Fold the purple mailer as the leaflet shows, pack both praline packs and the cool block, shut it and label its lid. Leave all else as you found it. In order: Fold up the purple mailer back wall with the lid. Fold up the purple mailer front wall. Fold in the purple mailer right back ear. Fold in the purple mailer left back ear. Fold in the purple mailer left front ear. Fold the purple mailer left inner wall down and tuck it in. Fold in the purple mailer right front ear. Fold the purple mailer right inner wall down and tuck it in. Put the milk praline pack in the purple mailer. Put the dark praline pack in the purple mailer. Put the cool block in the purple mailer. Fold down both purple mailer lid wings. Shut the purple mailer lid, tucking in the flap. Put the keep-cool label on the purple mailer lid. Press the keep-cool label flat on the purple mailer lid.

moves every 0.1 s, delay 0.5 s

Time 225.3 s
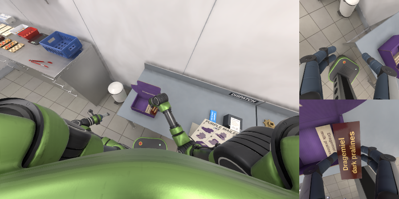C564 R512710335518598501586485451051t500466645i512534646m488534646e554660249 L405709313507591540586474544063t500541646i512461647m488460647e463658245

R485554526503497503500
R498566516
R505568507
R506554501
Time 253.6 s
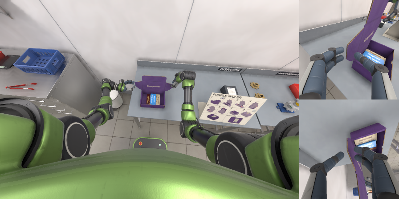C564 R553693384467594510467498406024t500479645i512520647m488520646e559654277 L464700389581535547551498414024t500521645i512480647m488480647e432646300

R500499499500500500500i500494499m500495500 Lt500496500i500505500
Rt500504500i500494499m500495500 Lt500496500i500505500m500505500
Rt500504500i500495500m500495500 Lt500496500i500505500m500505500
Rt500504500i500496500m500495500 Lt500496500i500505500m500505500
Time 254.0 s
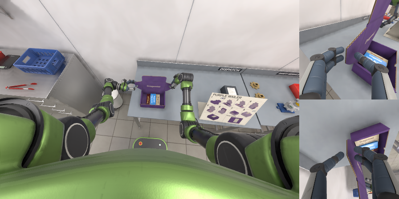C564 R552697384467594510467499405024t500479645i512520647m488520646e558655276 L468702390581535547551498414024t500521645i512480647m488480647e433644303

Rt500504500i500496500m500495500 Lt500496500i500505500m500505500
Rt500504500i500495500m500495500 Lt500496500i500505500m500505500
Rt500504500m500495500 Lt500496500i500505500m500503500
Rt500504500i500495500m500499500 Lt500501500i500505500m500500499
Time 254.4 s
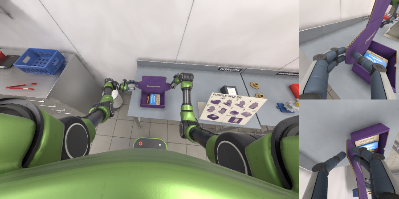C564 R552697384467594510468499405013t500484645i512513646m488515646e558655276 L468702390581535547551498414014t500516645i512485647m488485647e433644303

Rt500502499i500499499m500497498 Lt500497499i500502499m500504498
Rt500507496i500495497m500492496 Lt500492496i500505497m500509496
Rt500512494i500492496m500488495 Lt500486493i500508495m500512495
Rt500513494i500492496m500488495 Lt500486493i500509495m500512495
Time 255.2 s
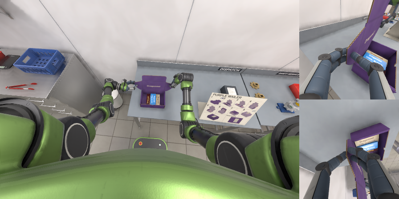C564 R552697384467594510468499405000t500490644i512505645m488509646e558655276 L468702390581535547551498414002t500512645i512494646m488491646e433644303

L500499499500500500500
hold
hold
hold
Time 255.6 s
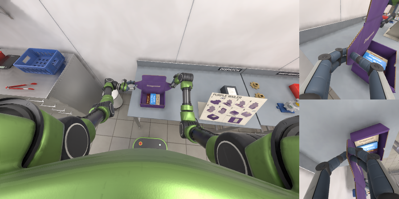C564 R552697384467594510468499405000t500491644i512505645m488509646e558655276 L468702390581535547551499414000t500510644i512495645m488492646e433644303

R500499495500506500500 L500499494500495500500
R499499491500512500500 L501499489500490500500
R498499488500516500500 L501499483500486500500
R498499486500518500500 L502498481500485500500
R496499486500520500500 L503498481500485500500
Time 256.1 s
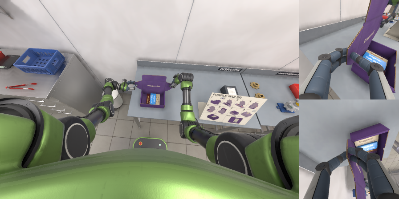C564 R552697384467594510468499405000t500491644i512505645m488509646e558655276 L468702390581535547551499414000t500510644i512495645m488492646e433644303

R494499487500522499500 L505498483500486500500
R493499487500523499500 L507499483501487499500
R492499486500523499500 L508499483501487499500
R490500486501523500500 L510499484501488499500
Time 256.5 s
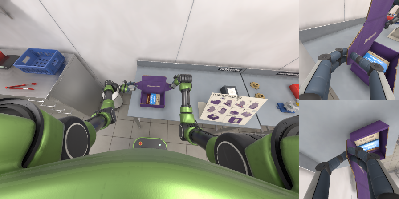C564 R551697382469594513457498410000t500491644i512504645m488509646e557656273 L468702388576535555559499419000t500510644i512495645m488492646e435649295

R489500487501523500500 L511499485502489500500
R487500487502522500500 L512500485502490500500
R487500488502522500500 L513500486502490500500
R486500488502522500500 L513500486502490499500
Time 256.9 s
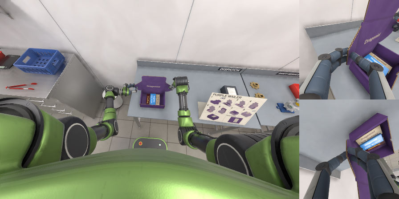C564 R550697378473594520436499423000t500491644i512504645m488509646e555657268 L469702383566535566571499430000t500509644i512495645m488492646e439656279

R486500489502522500500 L513500486502490499500
R484501491501523500500 L515500488502490499500t500489495i500509496m500507497
R483500494501524501500 L517500491501490500500
R482500496500525501500 L519499494501489500500
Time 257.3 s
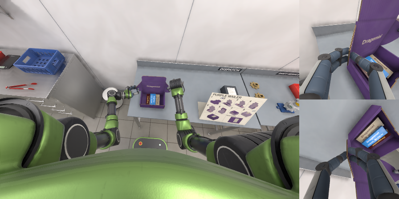C564 R547697374480594528419500441000t500491644i512505645m488508646e554658264 L472702379557534575579500439000t500509644i512495645m488493645e442659267

R482500498500525501500 L519500495501489500500
R481500499499525501500 L520500495500488500500i500511496m500505499
R482502497501524501500 L519501494501489500500
R486507490506517501500i500490496m500493497 L514507489504492501500
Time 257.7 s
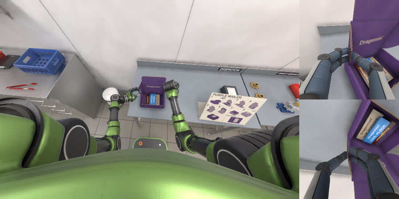C564 R543697372488593534407501464000t500491644i512505645m488507646e552658263 L476702375548533581586500449000t500509644i512494645m488494645e445660257

R491514481513510500500 L508513483508496502500t500487494i500510496m500504499
R495519474517503499500i500487495 L503518478511498504500
R497522472520500498500 L502521477512500505500
R499525474521497497500 L501524479513502506500
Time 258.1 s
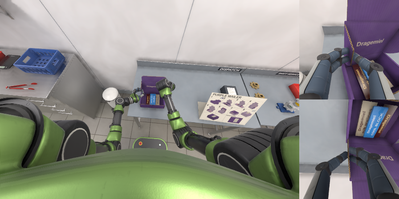C564 R537697371497593537400500491000t500491644i512506645m488506646e549657267 L481702374537532587592500461000t500510644i512493645m488495645e446660250

R500529476521495495500 L499527482513504508500
R501532478521493494500 L497529484513505509500
R501531480519492494500i500486493m500496498 L497528486513505509500
R501524485514493496500 L498521491509504507500
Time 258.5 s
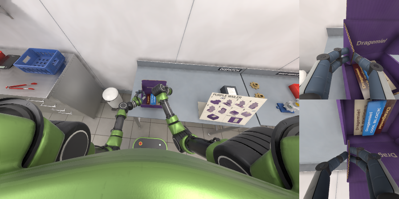C564 R535700366503587549400501504000t500491644i512507646m488504645e549658262 L483705370530525592594505468000t500510645i512492645m488495645e445660244

L500512495
hold
hold
hold
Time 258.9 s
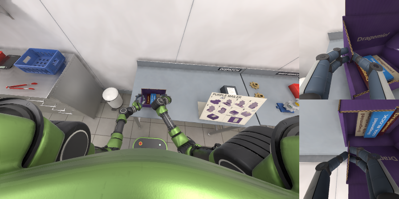C564 R535708360505572569400506501000t500491644i512508647m488504645e555660248 L482713364531513594593517467000t500510644i512491645m488495646e445660243

hold
Rt500506498i500492497m500499500
Rt500501500i500499500m500500501
Rt500499500i500502500m500502500
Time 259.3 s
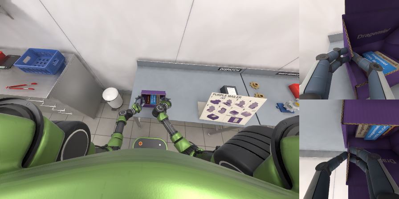C564 R535712357504565576400509497000t500491644i512508647m488504645e558660241 L481716362533508594591523466000t500510644i512491645m488495645e445660244

Rt500498500i500503500m500503500
Rt500497499i500504499m500504499
Rt500494500i500507500m500508501 L502501499500501501500i500515494m500503498
Rt500493500m500509501
Rt500493500i500505500
Rt500495500m500505501 Li500514495
hold
Rt500501501
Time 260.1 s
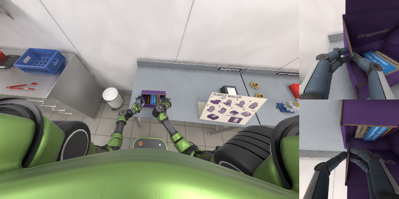C564 R535713357503565576400509496004t500487645i512511647m488507645e558660241 L481716362533508594591523466000t500509644i512491645m488495646e446660244

Rt500504500
R500496496t500504500
R500491490
R500486483
